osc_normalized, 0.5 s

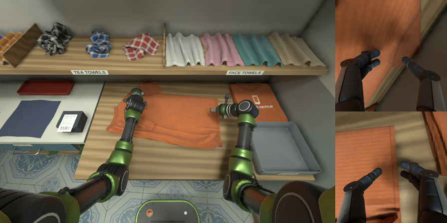R 648 -314 65, 52 -6 -85, -12 -99 0, 40, tips 0 -29 145, 12 27 146, -12 28 146. L 753 164 70, 56 -7 -83, 81 28 52, 48, tips 0 33 145, 12 -32 146, -12 -32 146. Base. Head 0 54. Camera 107 -1 828, 58 0 -82, 0 -100 0

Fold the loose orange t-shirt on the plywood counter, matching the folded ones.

[-0.001, 0.001, -0.058, 0.000, 0.000, 0.000, 0.37, 0.000, 0.000, 0.000, 0.000, 0.000, 0.000, 0.000, 0.000, 0.000, 0.001, 0.005, -0.056, 0.000, 0.000, 0.000, 0.24, 0.000, 0.000, 0.000, 0.000, 0.000, 0.000, 0.000, 0.000, 0.000, 0.000, 0.000, 0.000, 0.000, 0.000]
